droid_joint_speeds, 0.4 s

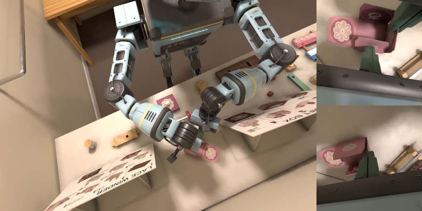R joints 120 23 -82 70 90 -97 -94, 608 -141 64, -10 3 -99, -61 -79 4, 0. L joints 115 11 -85 88 63 -70 40, 586 -73 46, 38 -31 -87, -64 -77 -1, 0. Torso joints 309. Base. Camera 766 -182 798, -45 -4 -89, 21 97 -15

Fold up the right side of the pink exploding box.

[0.00, 0.00, 0.00, 0.00, 0.00, 0.00, 0.00, 1.00, -0.10, -0.09, -0.11, -0.17, -0.28, 0.27, 0.17, 1.00, 0.001, 0.000, 0.000, 0.000]
